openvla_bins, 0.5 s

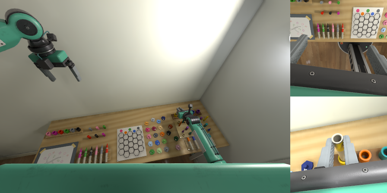R 304 114 911, -15 -29 95, 99 -13 11, 18. L -366 -84 470, 0 65 76, 100 0 0, 110. Base. Head 0 49. Camera 902, 0 -65 -76

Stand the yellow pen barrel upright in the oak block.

128 131 131 130 128 128 28 128 128 128 128 128 128 255 128 128 128 128 128
